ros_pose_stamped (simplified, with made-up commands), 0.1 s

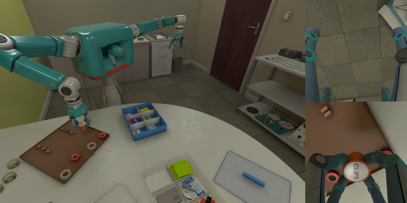R 317 -459 106, 0 0 -100, 94 35 0, 35, tips 0 -25 123, 25 0 123, 0 24 123, -24 0 123. L 362 455 276, 0 0 -100, 0 -100 0, 126, tips 0 73 123, 73 0 123, 0 -73 123, -73 0 123. Base. Camera 937 -741 645, -47 68 -56, 82 57 0
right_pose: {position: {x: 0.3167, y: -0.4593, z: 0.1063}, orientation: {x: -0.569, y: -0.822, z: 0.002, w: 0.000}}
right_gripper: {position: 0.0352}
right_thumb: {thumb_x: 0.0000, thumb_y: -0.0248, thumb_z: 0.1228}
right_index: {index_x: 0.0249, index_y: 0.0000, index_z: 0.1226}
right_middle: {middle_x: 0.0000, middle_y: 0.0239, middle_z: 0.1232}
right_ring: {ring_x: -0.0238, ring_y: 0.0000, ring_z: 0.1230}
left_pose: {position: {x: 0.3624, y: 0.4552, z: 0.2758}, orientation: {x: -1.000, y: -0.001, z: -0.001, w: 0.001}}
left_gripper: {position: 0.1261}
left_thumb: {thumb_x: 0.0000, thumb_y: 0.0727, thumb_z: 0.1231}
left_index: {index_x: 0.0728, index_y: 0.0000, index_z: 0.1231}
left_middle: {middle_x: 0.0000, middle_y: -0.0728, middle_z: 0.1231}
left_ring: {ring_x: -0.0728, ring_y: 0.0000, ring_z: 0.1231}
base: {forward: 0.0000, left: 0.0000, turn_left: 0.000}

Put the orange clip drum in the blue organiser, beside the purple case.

right_pose: {position: {x: 0.3656, y: -0.4161, z: 0.1150}, orientation: {x: -0.580, y: -0.815, z: 0.002, w: 0.001}}
right_gripper: {position: 0.0207}
right_thumb: {thumb_x: 0.0000, thumb_y: -0.0164, thumb_z: 0.1199}
right_index: {index_x: 0.0116, index_y: 0.0000, index_z: 0.1174}
right_middle: {middle_x: 0.0000, middle_y: 0.0110, middle_z: 0.1183}
right_ring: {ring_x: -0.0104, ring_y: 0.0000, ring_z: 0.1178}
left_pose: {position: {x: 0.3633, y: 0.4552, z: 0.2753}, orientation: {x: -1.000, y: -0.001, z: 0.000, w: 0.001}}
base: {forward: -0.0001, left: 0.0000, turn_left: 0.000}
